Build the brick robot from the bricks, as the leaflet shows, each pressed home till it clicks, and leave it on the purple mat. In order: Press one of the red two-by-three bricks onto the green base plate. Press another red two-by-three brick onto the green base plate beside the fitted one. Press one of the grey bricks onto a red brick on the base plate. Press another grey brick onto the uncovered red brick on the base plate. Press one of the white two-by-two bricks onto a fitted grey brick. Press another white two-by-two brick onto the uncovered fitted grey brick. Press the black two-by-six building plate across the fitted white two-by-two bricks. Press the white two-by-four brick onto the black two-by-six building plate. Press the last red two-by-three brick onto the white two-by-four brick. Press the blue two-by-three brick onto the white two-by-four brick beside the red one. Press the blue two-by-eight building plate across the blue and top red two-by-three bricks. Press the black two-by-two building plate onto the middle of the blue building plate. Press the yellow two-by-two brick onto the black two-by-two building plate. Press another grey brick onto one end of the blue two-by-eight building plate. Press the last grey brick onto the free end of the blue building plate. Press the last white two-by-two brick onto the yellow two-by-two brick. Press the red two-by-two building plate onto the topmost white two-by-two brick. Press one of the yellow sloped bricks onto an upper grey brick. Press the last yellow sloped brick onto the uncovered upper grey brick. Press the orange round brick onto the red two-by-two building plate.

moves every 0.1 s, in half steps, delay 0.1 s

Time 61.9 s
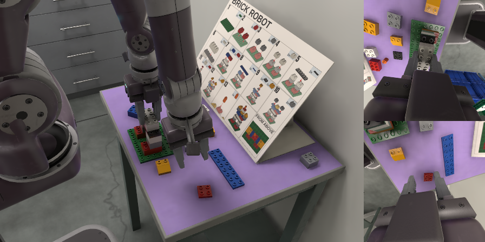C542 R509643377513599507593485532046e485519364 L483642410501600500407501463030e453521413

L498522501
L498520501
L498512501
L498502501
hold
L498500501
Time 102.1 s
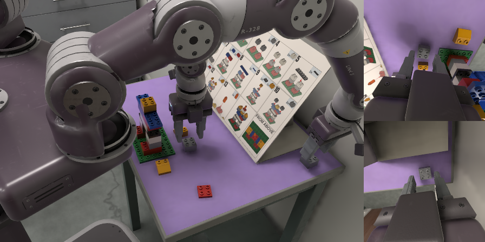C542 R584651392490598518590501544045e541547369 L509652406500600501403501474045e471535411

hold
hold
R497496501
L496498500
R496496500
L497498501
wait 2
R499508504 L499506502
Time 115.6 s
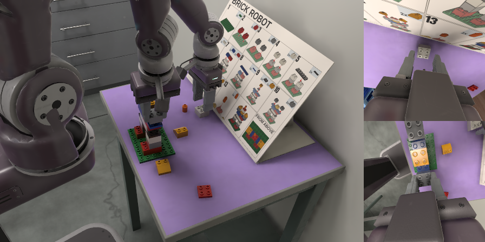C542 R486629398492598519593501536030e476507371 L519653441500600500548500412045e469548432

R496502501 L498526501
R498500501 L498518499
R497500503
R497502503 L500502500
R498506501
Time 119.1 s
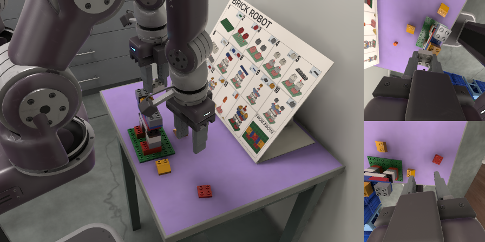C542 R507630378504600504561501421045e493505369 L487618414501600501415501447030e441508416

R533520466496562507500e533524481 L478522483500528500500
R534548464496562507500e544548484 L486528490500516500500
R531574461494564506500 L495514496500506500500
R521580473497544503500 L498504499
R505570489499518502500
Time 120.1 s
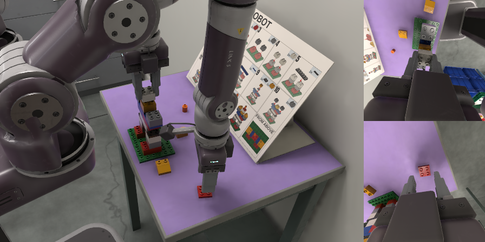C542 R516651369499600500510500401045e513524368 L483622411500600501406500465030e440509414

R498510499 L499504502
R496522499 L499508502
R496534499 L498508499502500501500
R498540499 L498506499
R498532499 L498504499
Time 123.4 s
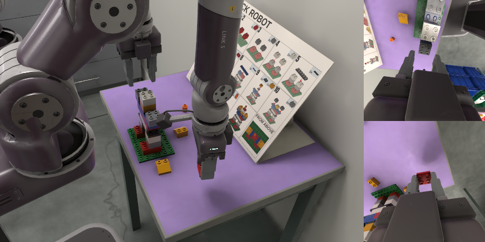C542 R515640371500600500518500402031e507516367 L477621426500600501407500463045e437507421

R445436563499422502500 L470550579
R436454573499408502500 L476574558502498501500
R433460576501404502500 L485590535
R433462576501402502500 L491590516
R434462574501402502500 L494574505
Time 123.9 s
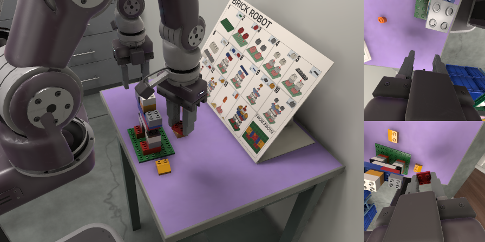C542 R500625388500600499581499441031e486503372 L471639442499600500408499461045e443516433

R434462574501404502500 L496550499
R431462575501404502500 L498526499
R438470567501414502500 L498512499
R450484554501430502500
R468498536501454502500
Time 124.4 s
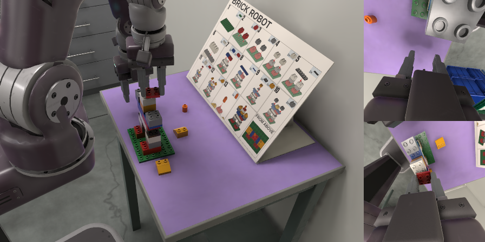C542 R484617406500600499598500521031e470498377 L471649442500600501408500461045e450525435

R485508516502478501500
R495508503
hold
hold
hold
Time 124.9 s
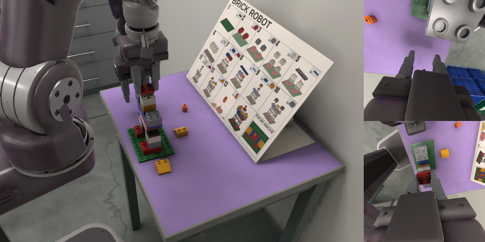C542 R482618410500600500594500535031e468499380 L471649442500600501408500461045e450525435

hold
hold
hold
R499500498
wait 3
R501504496
R502510492
R502510494
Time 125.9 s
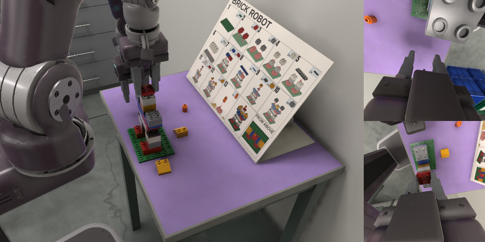C542 R482619409500600500594501535031e468500380 L471649442500600501408500461045e450525435

hold
R498502501
hold
R498502501
hold
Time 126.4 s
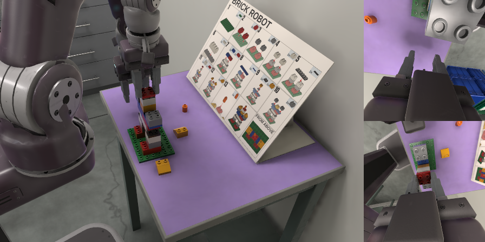C542 R482620409500600500594500535031e469500381 L471649442500600501408500461045e450525435

R498508499
R499512498
R499514498
R499514498
hold
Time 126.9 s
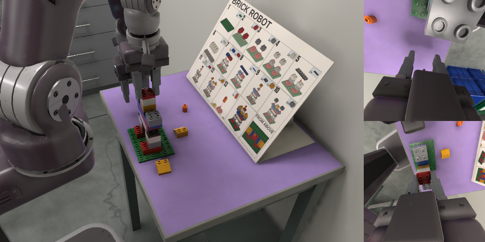C542 R482621409500600500594500535031e470501382 L471649442500600501408500461045e450525435

hold
R499506498
R499500498
hold
hold
hold
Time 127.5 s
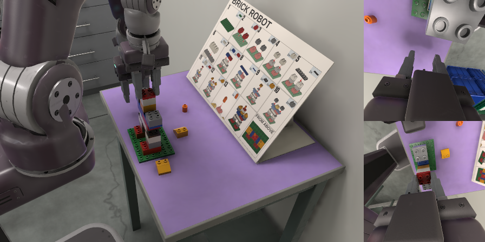C542 R482621409500600500594501535031e469501382 L471649443500600501408500461045e450525435

R499500498500500500511
hold
hold
hold
R500488494 L499488498
R503470489502500501500 L499466498
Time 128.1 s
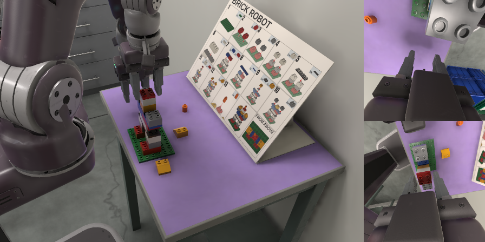C542 R482621409499600500594501535042e470501382 L471649442500600501408500461045e450525435

R512466466510502503504 L501440498
R525478430517504505500e511478428 L501414498
R535500410521506506500 L512408487
R536524409519506508500 L534416471
R531552426515504505500 L556440459
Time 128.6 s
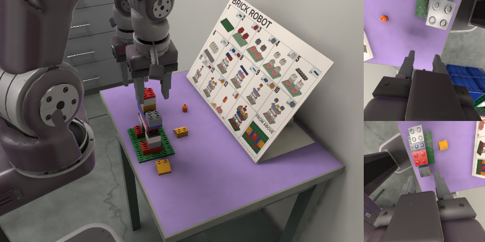C542 R487616397495599511594501533046e472496368 L472632441501600501408501461045e440513432

R520584454508502502500 L574472447
R508604475502502501500 L583494441
R499610489 L584504438
R495598494 L578520442
R495576496 L568544449
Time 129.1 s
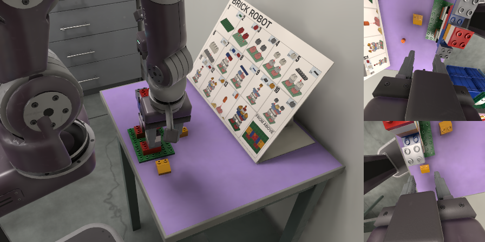C542 R492639386492598520595502531046e484514366 L491624428499600501408500461045e446514423

R496550499 L551570461
R498528499 L530590478
R498512499 L511590491
L501576498
L498552499
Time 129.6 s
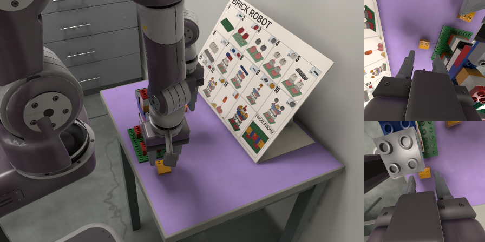C542 R492651386492598520595501531046e485527366 L503643419499600501408499461045e460531419

L498528501
L498512501
hold
hold
hold
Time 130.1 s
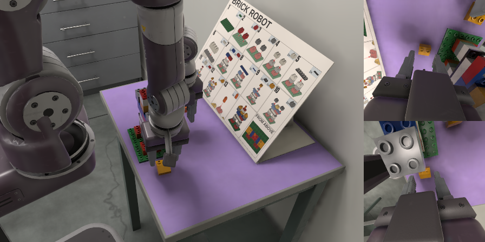C542 R491651386493598520595501531046e485527366 L503651419500600501408500461045e463537419

R497508503 L498510499
R497518503 L498522501501498498500
R498526501 L498532501
R498530501 L498532501
R498526501e490530493 L496528501e508514500
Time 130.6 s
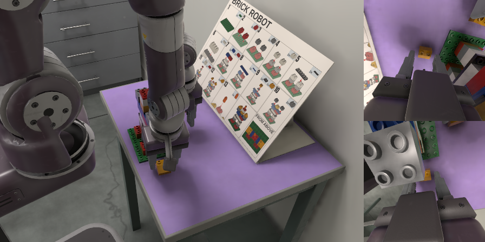C542 R491656386492598519595501531046e485530367 L503656419500600501408501461045e464540419

R498516499 L498518499
R498506499 L498508499
R498502499 L500502500
hold
hold
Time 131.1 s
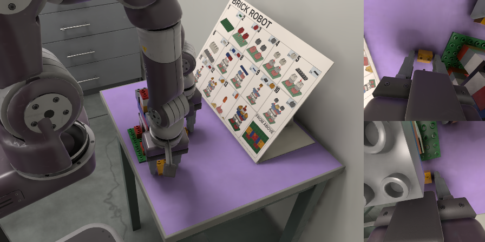C542 R491660386492598519595501531046e484535366 L503660419501600501408501461045e466543419

hold
R498498501501502498460 L498498499500500500460
R498498501501502498460 L498498499500500500460
R498498499500500500460 L498498499500500500467
R498498499500500500490 L498498501
R499498502500500500490
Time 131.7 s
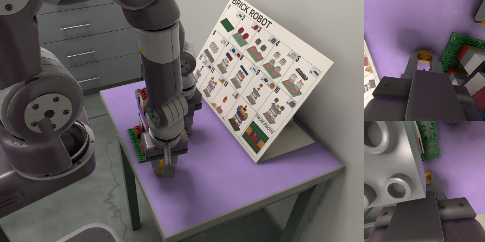C542 R491660386493598520595501530030e483535366 L503660419500600501408501461030e466543419

R498498501500500500490
hold
R498498499
hold
hold
hold
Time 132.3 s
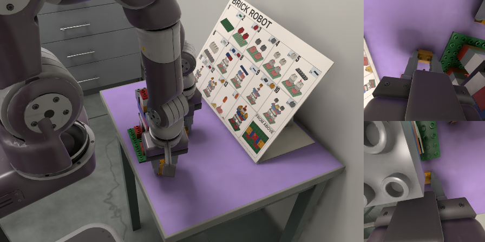C542 R491660386493598520595501530030e483535366 L503660419500600501408501461030e466543419

L498478499
L496452499
L496426499
L496408501
L493398508e470422508
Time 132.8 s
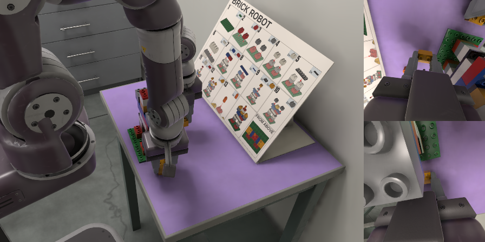C542 R491660386493598520595501530030e483535366 L503648419501600501408502461030e463536419

L486402519499502502500e465426512
L465420527499504502500
L437440527499504502500
L417448510499504502500
L411456492501504502500
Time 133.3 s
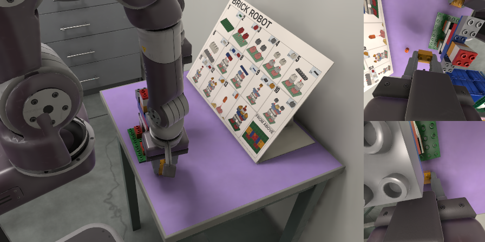C542 R491660386493598520595501530030e483535366 L494627424501600500407501463030e451517422

L421472484501504502500
L440486486
L465500491
L487506496
L496506499
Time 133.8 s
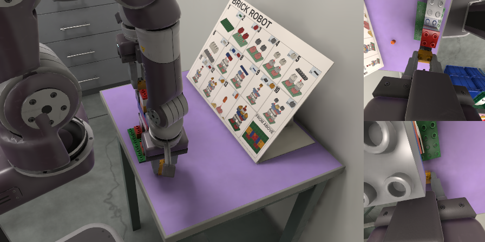C542 R491660386493598520595501530030e483535366 L479622421501600501406501465030e439507420

hold
hold
hold
L496506501500502500500
L495512503
L498510501
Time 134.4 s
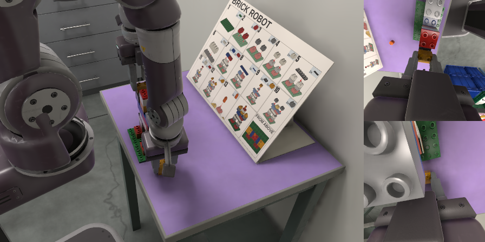C542 R491660386493598520595501530030e483535366 L478624422500600501406500466030e440508420

L500506500
hold
L499500498
L499500498
L499502498
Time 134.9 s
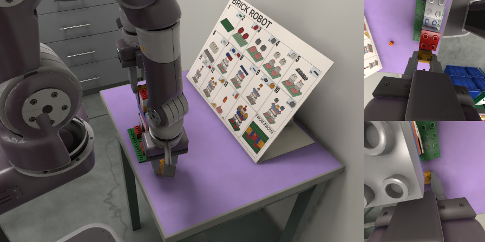C542 R491660386493598520595501530030e483535366 L479625422500600501406500466030e441509420

L498506499
L498510499
L498512501
L498512501
hold
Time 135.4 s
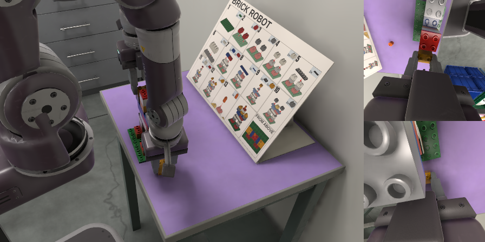C542 R491660386493598520595501530030e483535366 L479626422500600501406500466030e442510420

hold
L498504499
L498500499
L498498501
hold
hold
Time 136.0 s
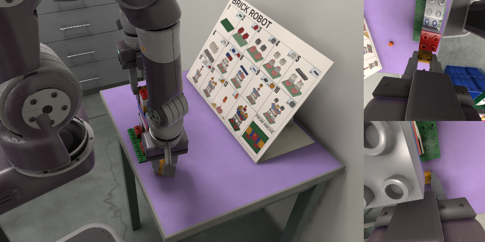C542 R491660386493598520595501530030e483535366 L479626422500600501406500466030e442510420

hold
L498498499500500500511
hold
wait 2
R498490499 L496488499
R498470499 L496468499
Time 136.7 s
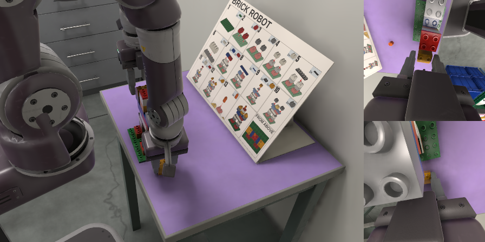C542 R491660386493598520595501530030e483535366 L479626422500600501406500466041e442510420

R498446499 L512458510500496500488
R498424499 L537458528500492500500
R498412499 L558476545500488500500
R499408502 L569504554500484500500
R499410502 L572524557500482500500
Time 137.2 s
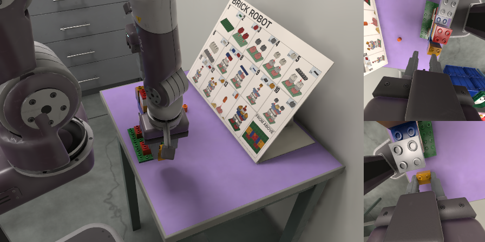C542 R491644386494598520596500530030e481520364 L486618427500600501408500461029e441508423

R498408501 L574534558501482498500
R489420515499498502500 L565548553501486498500
R478442539499494502500 L550564542501488498500
R472470552499492502500 L533582529501492496500
R474496553501494502500 L518592516501496496500
